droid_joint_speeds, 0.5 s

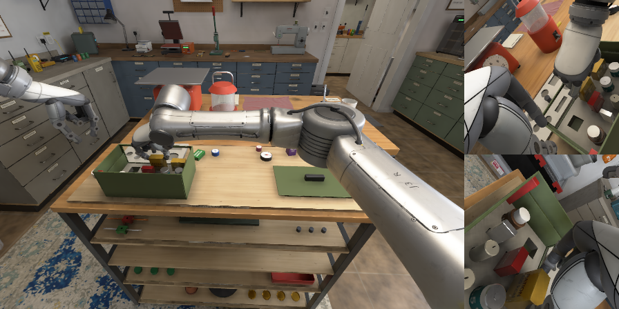R joints 94 13 -75 83 74 -51 -2, 631 273 924, 34 -1 -94, 0 100 -1, 26, tips 14 21 134, 16 78 135, 7 48 68, -11 46 60. L joints 46 96 -23 119 100 -67 13, 560 407 1044, 0 0 -100, -88 47 0, 10, tips 15 -32 134, 16 -70 136, 7 -47 80, -11 -44 71. Torso joints 582. Base. Head 3 36. Camera 143 7 1302, 81 4 -59, 5 -100 0

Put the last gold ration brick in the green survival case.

[-0.03, -0.01, 0.00, -0.01, -0.01, 0.02, -0.01, 0.90, 0.000, 0.000, 0.000, 0.000, 0.000, 0.000, 0.000, 0.000, 0.000, 0.000, 0.000, 0.000, 0.00, 0.00, 0.00, 0.00, 0.00, 0.00, 0.00, 0.91, 0.000, 0.000, 0.000, 0.000, 0.000, 0.000, 0.000, 0.000, 0.000, 0.000, 0.000, 0.000, 0.000, 0.000, 0.000, 0.000, 0.00, 0.00]
